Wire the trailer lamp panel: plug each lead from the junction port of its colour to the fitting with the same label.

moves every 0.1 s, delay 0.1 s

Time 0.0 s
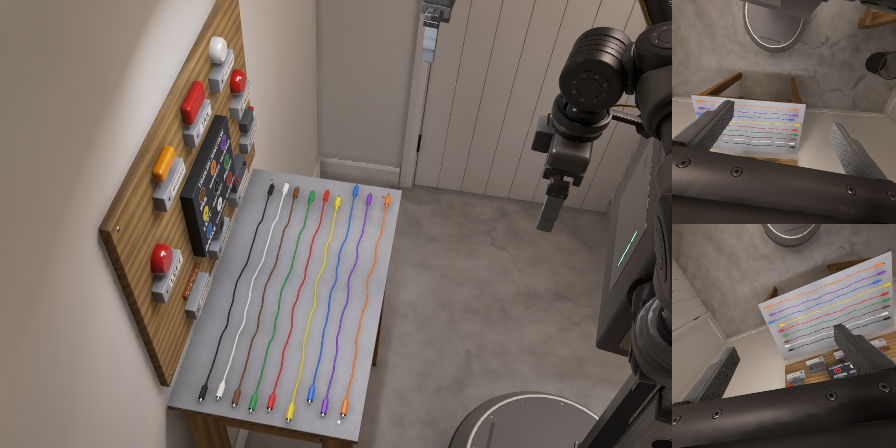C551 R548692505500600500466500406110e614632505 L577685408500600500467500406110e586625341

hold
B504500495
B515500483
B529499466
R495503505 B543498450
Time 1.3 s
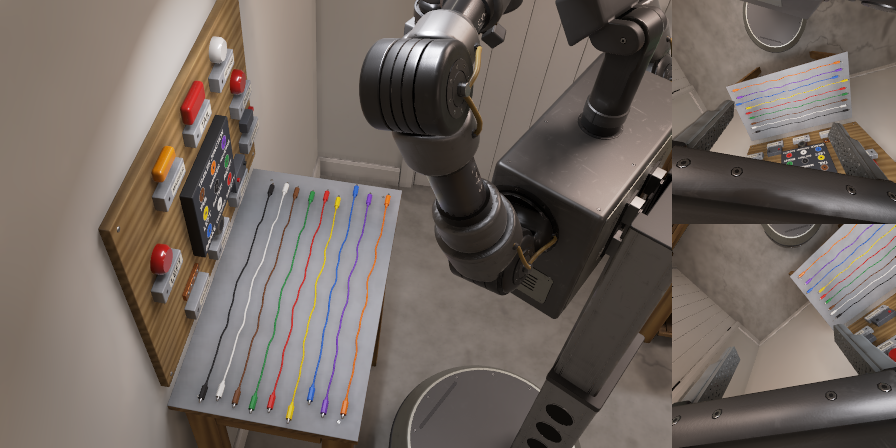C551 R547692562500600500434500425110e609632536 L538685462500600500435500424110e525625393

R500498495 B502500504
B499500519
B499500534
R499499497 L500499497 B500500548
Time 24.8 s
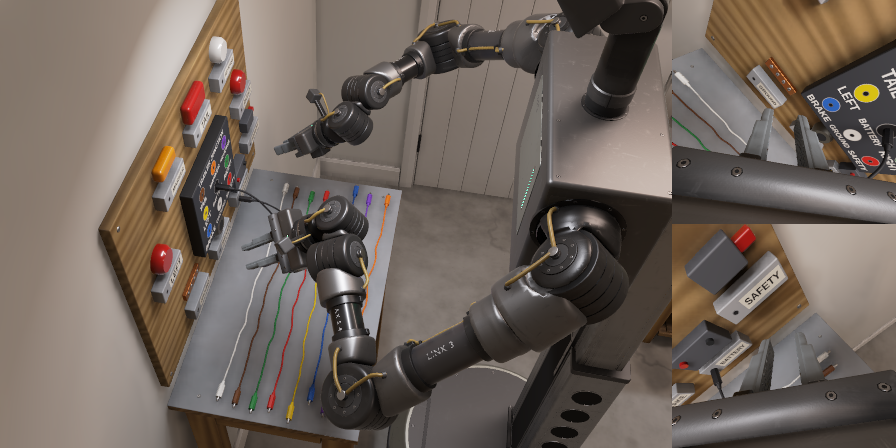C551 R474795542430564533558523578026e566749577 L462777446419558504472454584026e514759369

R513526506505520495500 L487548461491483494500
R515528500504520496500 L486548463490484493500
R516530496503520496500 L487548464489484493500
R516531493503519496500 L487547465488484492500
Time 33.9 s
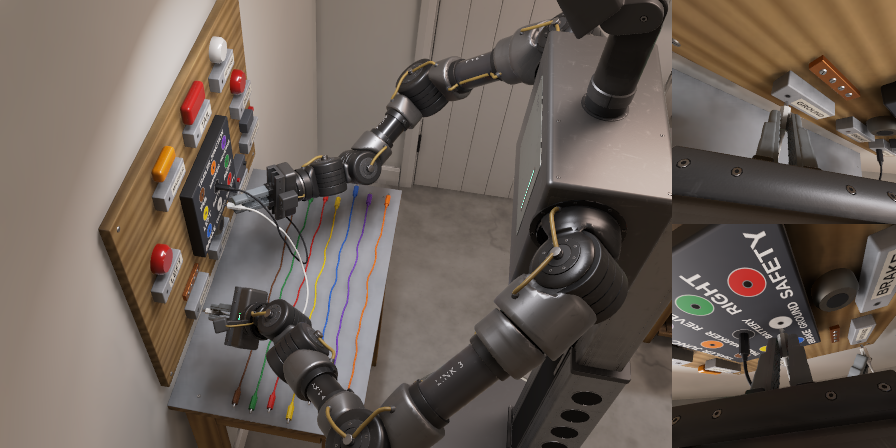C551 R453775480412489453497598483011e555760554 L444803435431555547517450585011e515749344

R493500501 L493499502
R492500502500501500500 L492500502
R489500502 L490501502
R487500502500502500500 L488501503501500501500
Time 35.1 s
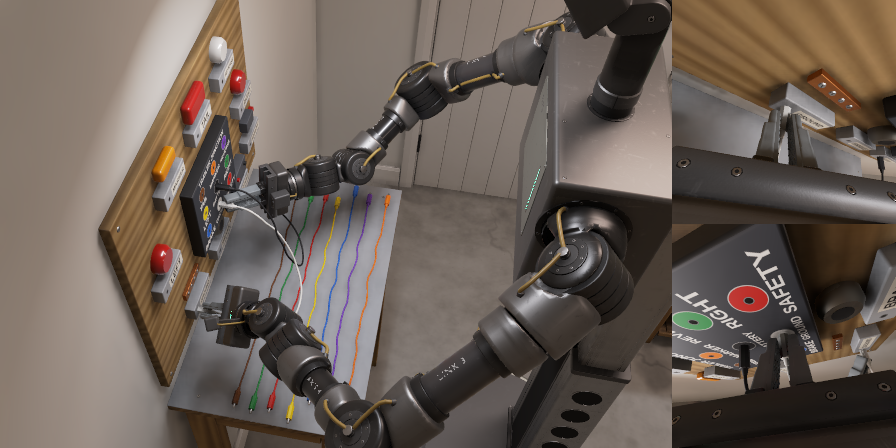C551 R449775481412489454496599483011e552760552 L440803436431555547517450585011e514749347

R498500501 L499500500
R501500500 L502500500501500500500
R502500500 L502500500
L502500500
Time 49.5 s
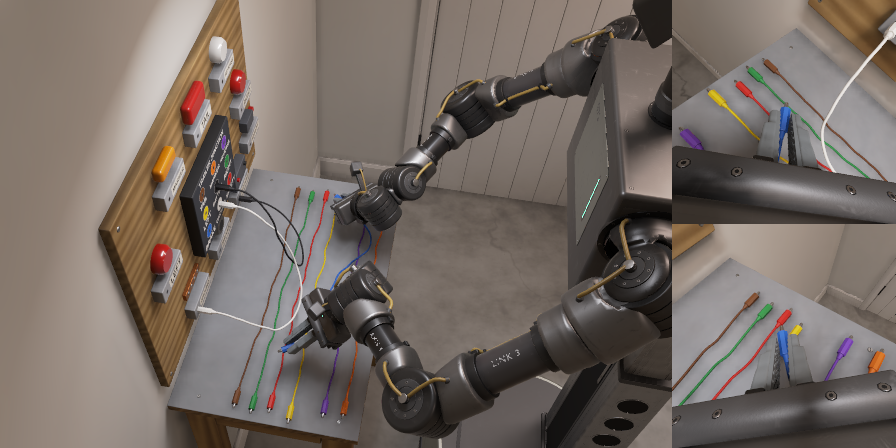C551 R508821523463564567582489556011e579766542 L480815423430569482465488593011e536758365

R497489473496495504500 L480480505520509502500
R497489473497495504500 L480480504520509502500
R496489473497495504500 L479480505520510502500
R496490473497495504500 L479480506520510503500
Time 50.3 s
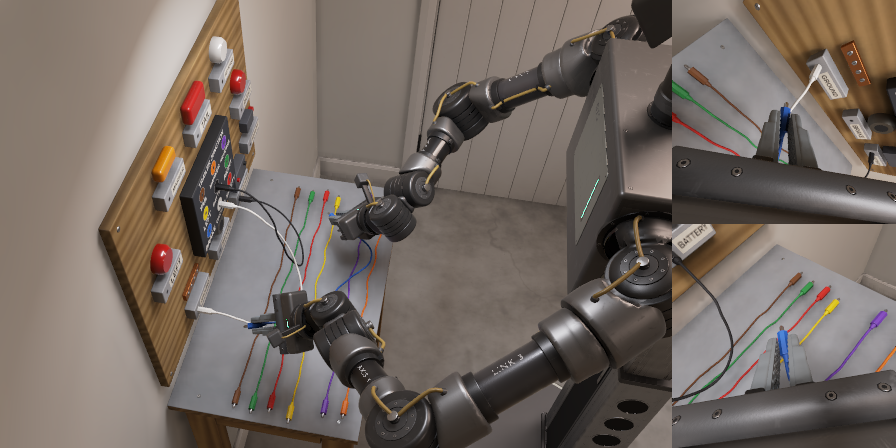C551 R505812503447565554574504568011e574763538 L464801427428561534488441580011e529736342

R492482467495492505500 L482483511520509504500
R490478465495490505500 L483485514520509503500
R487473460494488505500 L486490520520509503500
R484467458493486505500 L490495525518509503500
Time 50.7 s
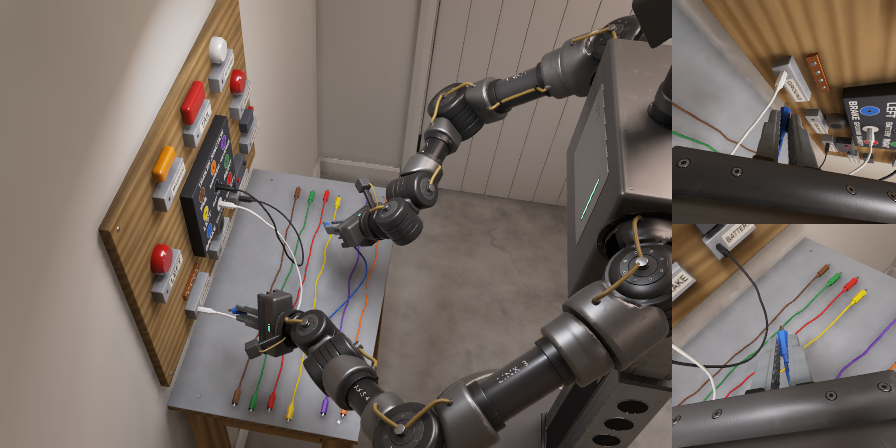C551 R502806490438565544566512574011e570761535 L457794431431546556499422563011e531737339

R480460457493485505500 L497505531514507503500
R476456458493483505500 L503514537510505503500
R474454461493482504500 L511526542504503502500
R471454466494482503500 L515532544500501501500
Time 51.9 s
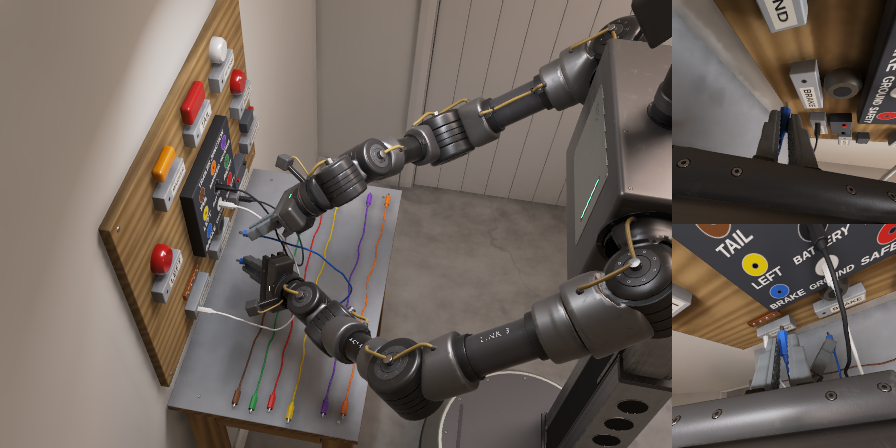C551 R463772460421561494519534592011e561758513 L457807469436532570510413549011e531754375

R482505505 L494494504
L497496501
hold
hold
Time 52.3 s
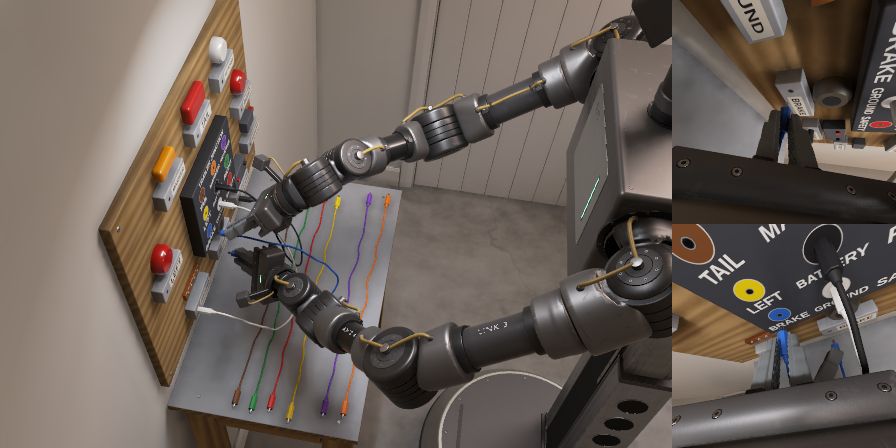C551 R452775462421561493519535592011e558753511 L453804471436532570510413549011e530752377

hold
hold
R500500500
R498499500500499501500 L498499501
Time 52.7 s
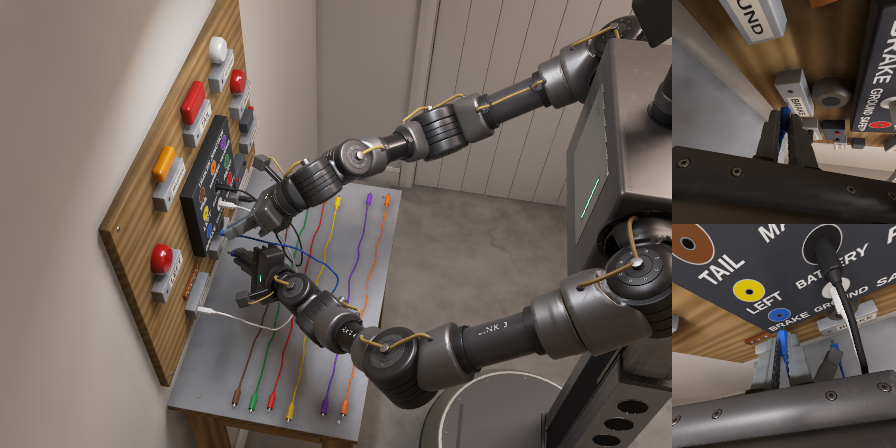C551 R452775462421561494519534592011e558753511 L453804471436532570510413549011e530751377

R496499501 L495498502
R494499502 L492498503
R493500502 L492499503
R492500501 L492500502
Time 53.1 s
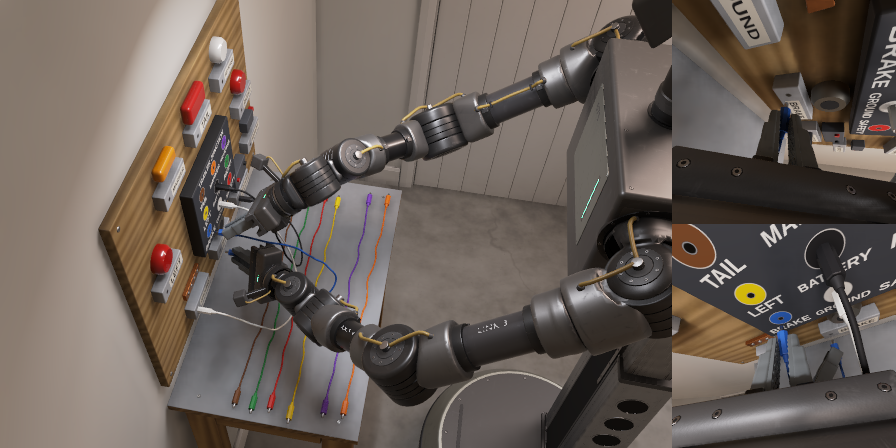C551 R451774463420560493518535592011e557752511 L451803472436532570510413549011e530751379

R492500501 L492500501
R492499501 L493499501500499500500
R492499501 L492500502
R490500502500500501500 L490500502
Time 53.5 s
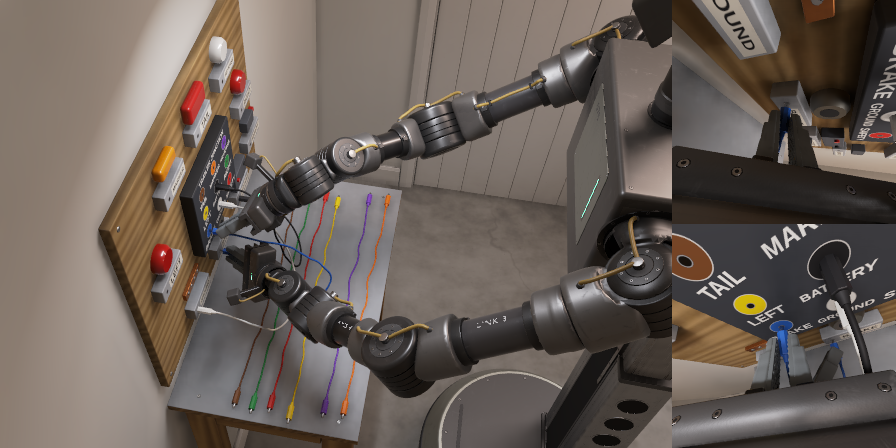C551 R448774463421560493518534592011e556750510 L449803472436532570510413549011e529751382

R488500502 L488500503
R486500502500500502500 L487500503500499501500
R484501502 L486501504500498501500
R485501502500501503500 L487501503
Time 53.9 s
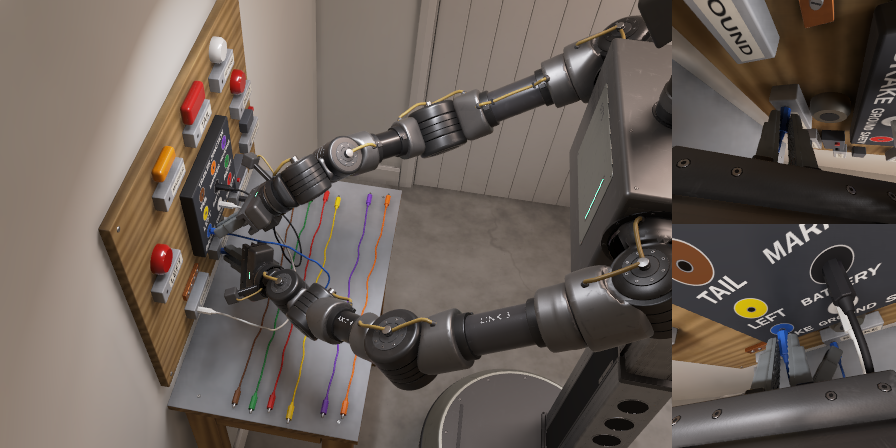C551 R447774463421561493518534592011e555748508 L447803473436533569509414550011e529750385

hold
hold
hold
R492500501499500501500 L492500502
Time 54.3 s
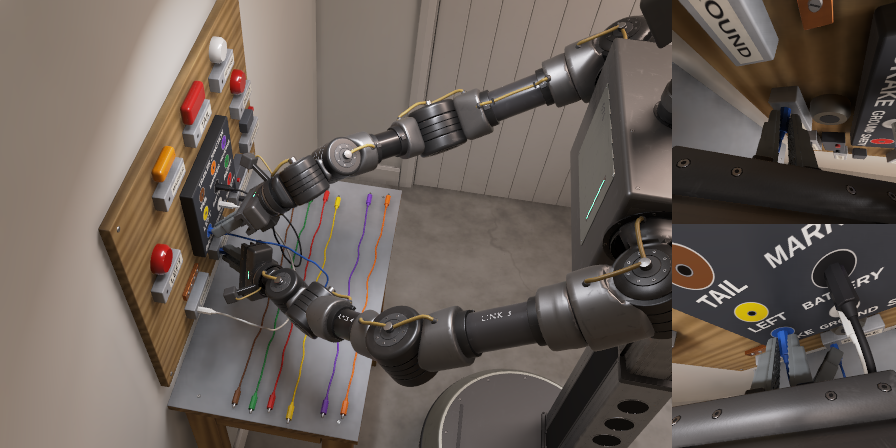C551 R446774464420560494518534592011e554747508 L447803473435533569509414550011e530750386

R495499501499499500500 L496500500501500500500
R499499500 L499500500
R502500500500500501500 L502500499
R502500500 L503500499
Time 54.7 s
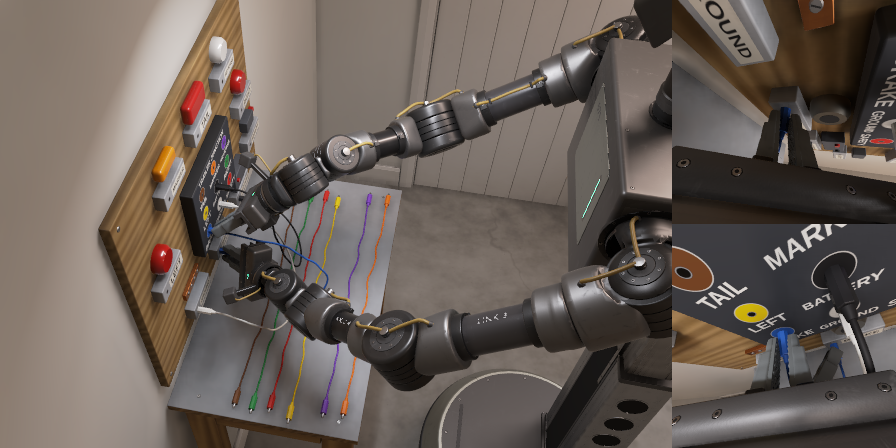C551 R446774464421561492518534592011e554748509 L447803473436533570509413549011e529750384

hold
R502499500
hold
hold
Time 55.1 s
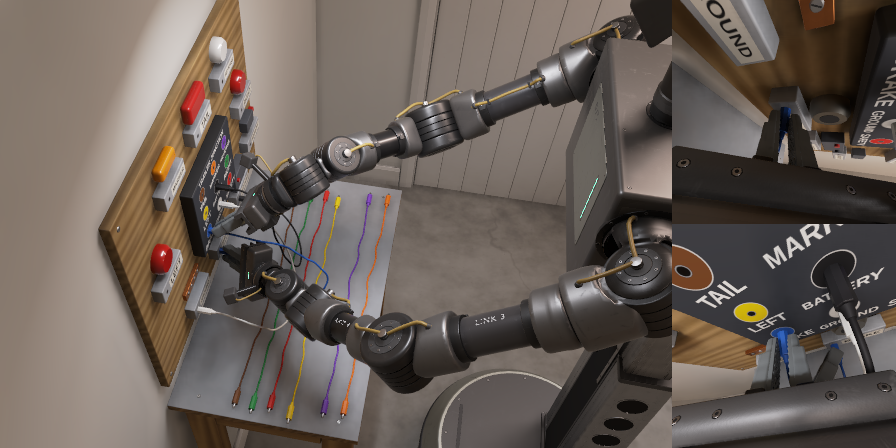C551 R446774464420560493518534592011e555749509 L447803473436532569509413549011e529751383

R500499500 L501500500
R499499500500500500512 L499500500500500500512
hold
hold
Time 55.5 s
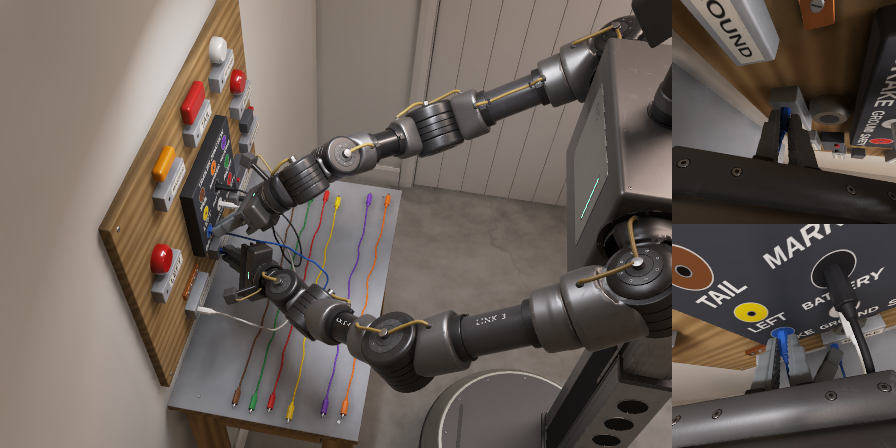C551 R446774464420560493518534592011e555748509 L447803473436532569509413549013e529751384

R499500500
R501499501 L501500499
R510493501 L508498492
R521486501 L515497484
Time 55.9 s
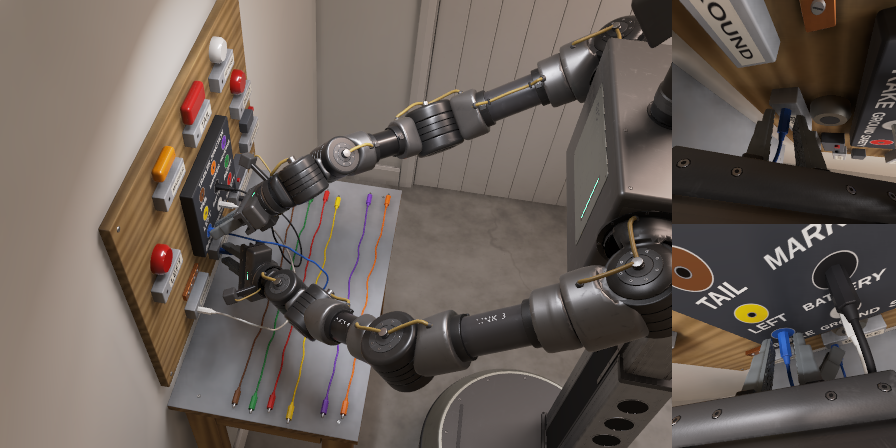C551 R446774464420560493518534592023e555748509 L447803473435532569509413549023e529751384

R530482500 L520502479
R535481497e514520509 L522509478
R542480497500501500500e518523506 L525518475
R550482496500502500500 L527521469
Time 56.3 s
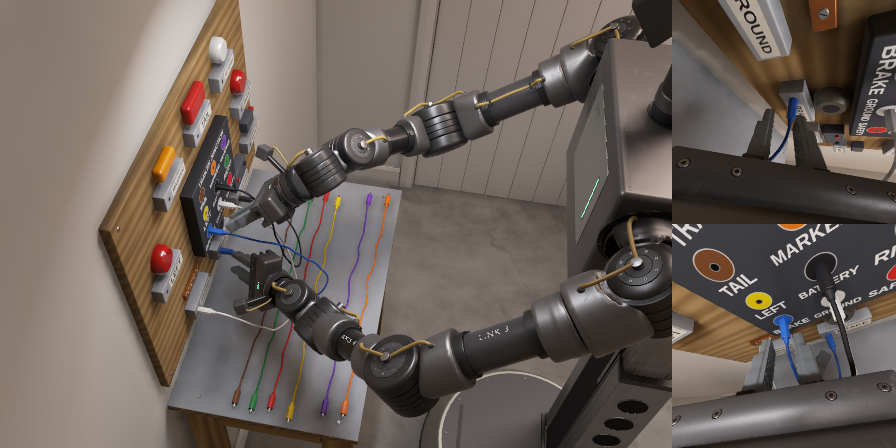C551 R456768464420560493518534592023e558754513 L453804466435532569509413549023e530752373

R555493499502506499500 L524510460500499500500
R556509502503510498500 L517493452501498500500
R549525505504514498500 L506473449502497500500
R540537508504517498500 L500464450502496500500e501474447
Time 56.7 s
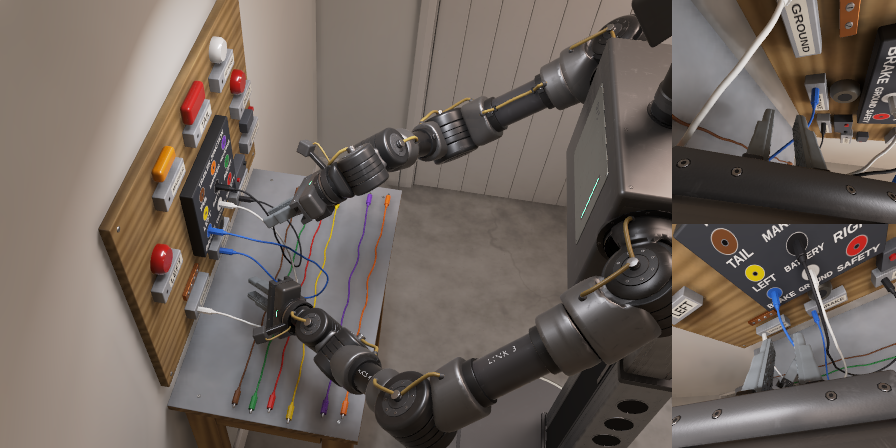C551 R475765463420561499524533591023e565761518 L462808452434532568508413549023e535754357

R533546514504519498500 L496461454499494499500e500470453
R530550520504521498500 L498466457496492498500e502471458
R526549526503521498500 L505478463491489497500e504478468
R523544528501520499500 L512492469487486497500e504486480
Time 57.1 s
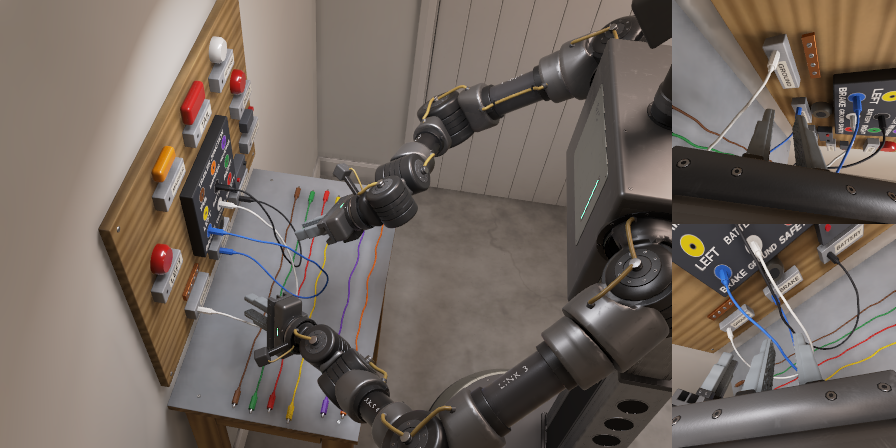C551 R489781468424562521545527585023e564757526 L462795434430534563504414550023e535744338

R519538528500517500500 L516505477485485496500
R515533529500515501500 L517513483484485496500
R511529527499513501500 L518520488484485495500
R508525527499512501500 L519523491484485495500
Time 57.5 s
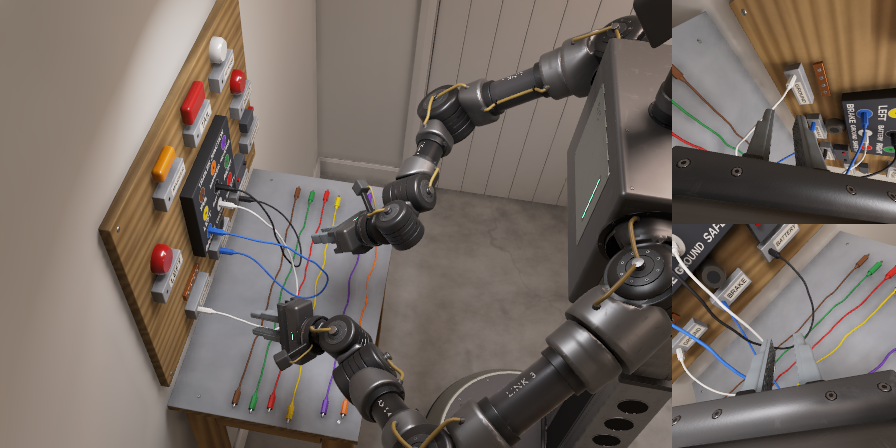C551 R496794477430561537562527574023e564757529 L466794424423545545491422562023e536741333

R508523526499512501500 L520524492483485495500
R508522526499511501500 L521525493483486495500
R508521526499511501500 L520525493483485495500
R507521527499511500500 L520526493483485495500
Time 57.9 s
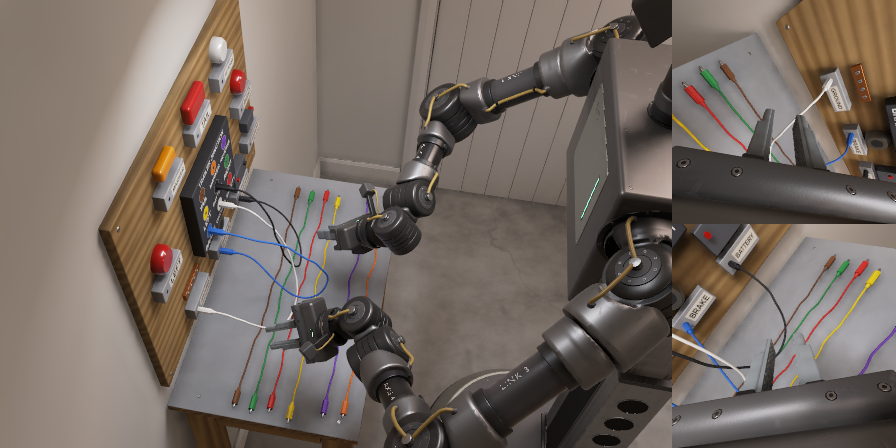C551 R500805488437560548574529561023e566758531 L474803420420558516472440575023e536746340

R506521527499511500500 L519525492484485495500
R506521528499512499500 L518524491484485494500
R507521529500512498500 L516523489485484494500
R507520530501513497500 L515523489485484493500
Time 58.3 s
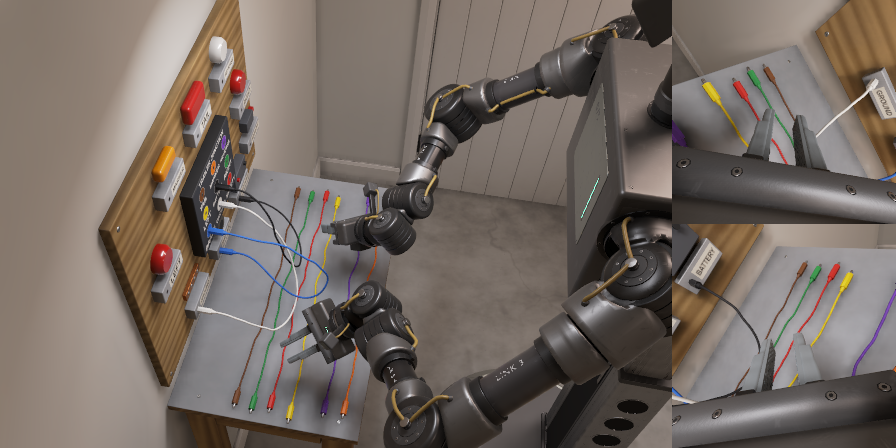C551 R502813498444561556582530549023e569761533 L481813417424563487453459579023e538755351

R506519532501513495500 L511522487486484493500
R505519533502513494500 L508520486487483493500
R505518535503514491500 L503518483489482493500
R505517536504515489500 L499516481490482492500
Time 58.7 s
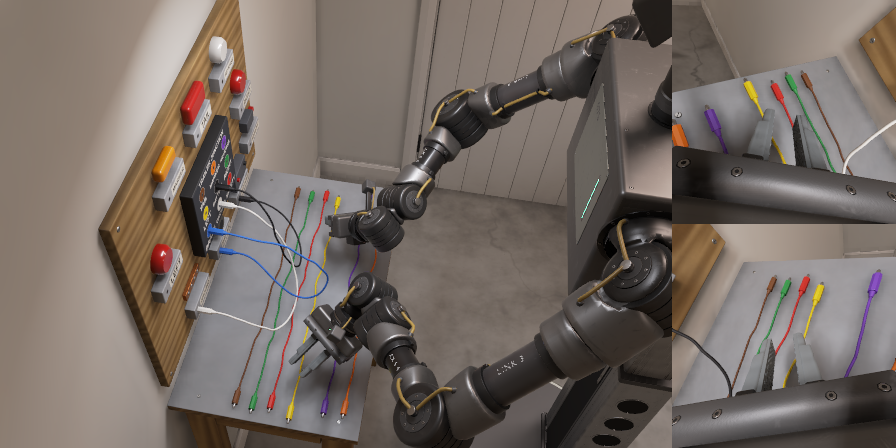C551 R504821510458563565591524534023e574765533 L486821412435565460434479572023e542764362

R504515535504515487500 L495515479492482492500
R504513533503514487500 L494513480493484492500
R504511527503511489500 L495510484494487494500
R503508520502508492500 L496507488496490495500
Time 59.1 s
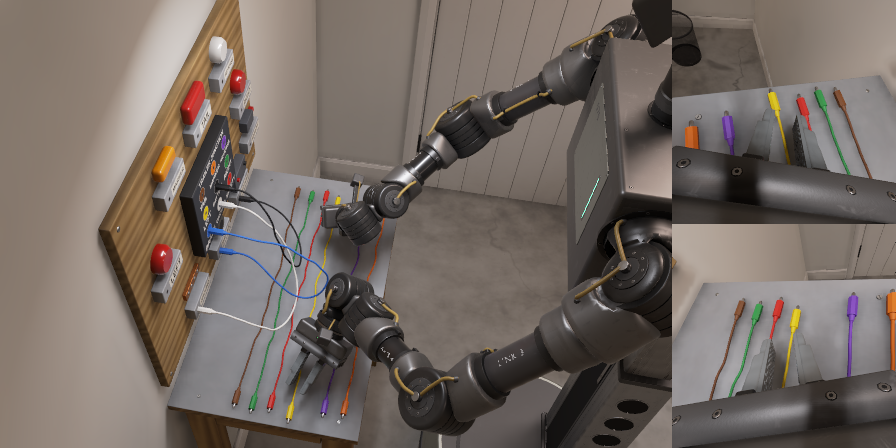C551 R506827524482564574598508517023e575768528 L484827404454565439418494556023e545769372

R502504512501505495500
L499501497
L500500499500500500500
hold
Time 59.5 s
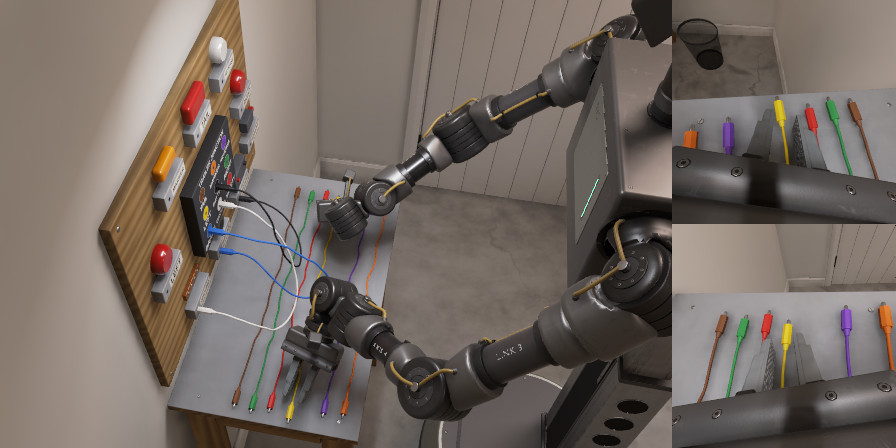C551 R507829529493564576600500509023e573768525 L483829401463565433413500549023e545769377

hold
R499504509 L497504494500498501500
R498508516500499501500 L495508488500496501500
R499513516 L495513487500496500500
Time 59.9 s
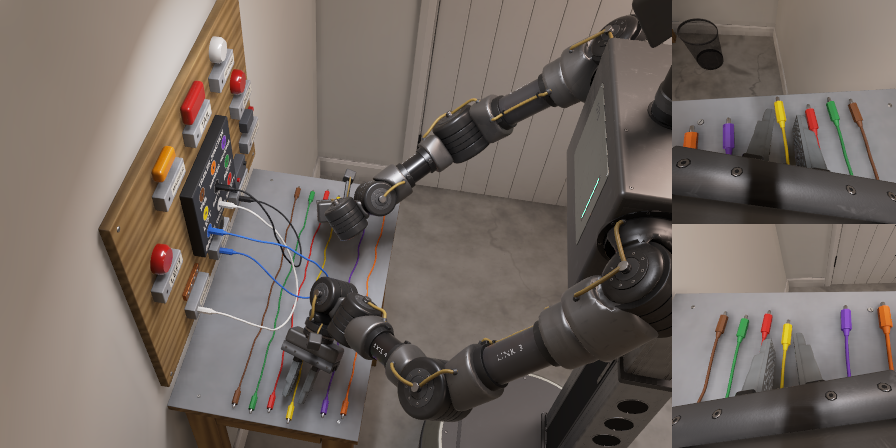C551 R507829530493564576600500509023e573768525 L483829400463564433412500548023e545769377

R500515509 L497515492
R501513503 L499513497
R500507501 L500507499
R500503499 L500503499
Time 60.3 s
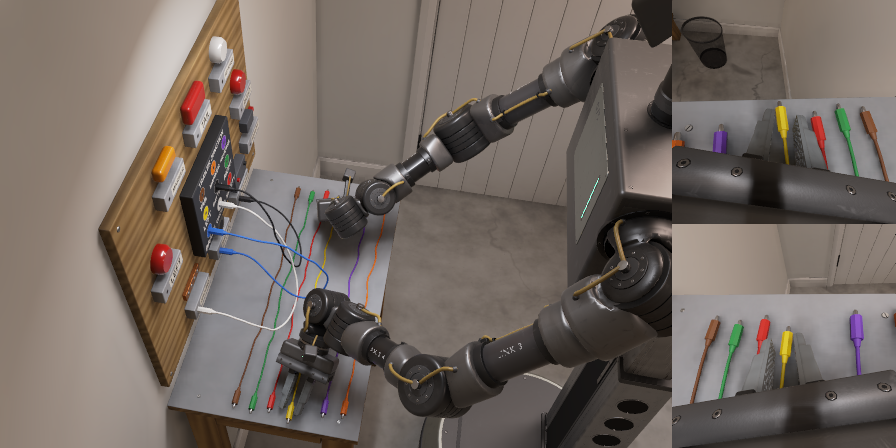C551 R507834535492564576600500510023e574768526 L482834397466564432411500545023e546769378

hold
hold
R500502500500500499492 L500502499500500500492
hold
